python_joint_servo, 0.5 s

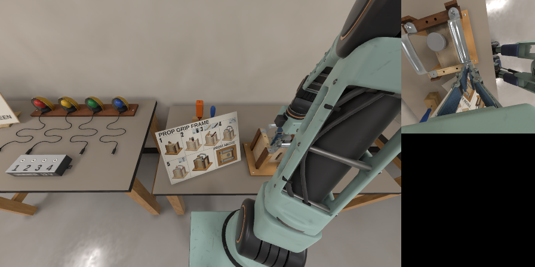R joints 18 15 -13 120 5 45 54, 373 -197 978, 0 1 -100, -100 -1 0, 8. Torso joints 369. Base. Head 0 50. Camera -2 134 1501, 64 0 -77, 0 -100 0
arm.servo_j([0.320, 0.266, -0.231, 2.100, 0.091, 0.790, 0.949])
arm.gripper.move(0.008)
torso.move(0.369)
base.move(0.000, 0.000, 0.000)
head.move(-0.001, 0.874)

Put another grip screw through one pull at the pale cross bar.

arm.servo_j([0.324, 0.286, -0.228, 2.115, 0.102, 0.750, 0.938])
arm.gripper.move(0.000)
